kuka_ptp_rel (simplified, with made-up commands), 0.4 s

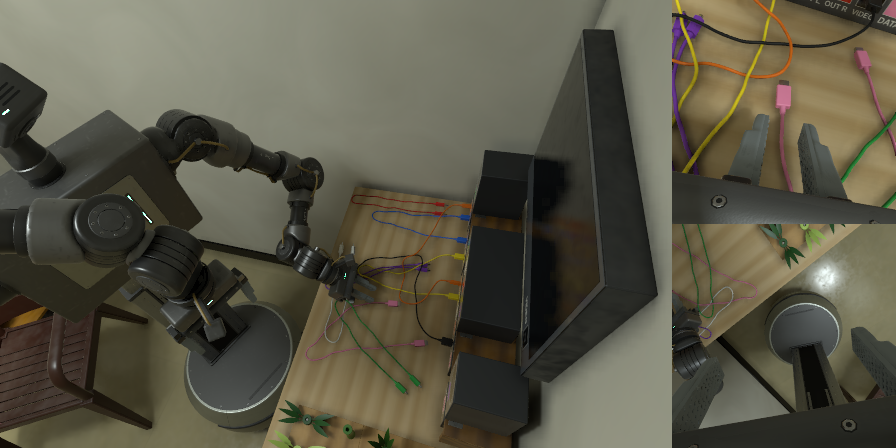R joints 147 -12 -131 96 -28 50 -155, 454 40 468, 0 0 -100, 1 -100 0, 110. L joints 11 41 -63 108 64 -66 -147, 479 376 54, 67 36 -65, 47 -88 0, 27. Torso joints 856. Base. Camera 835 32 1084, -47 37 -80, 74 66 -13

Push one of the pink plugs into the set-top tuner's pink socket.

L: PTP_REL {A1 1.28, A2 -2.33, A3 2.29, A4 -5.13, A5 -3.09, A6 -1.03, A7 3.58}
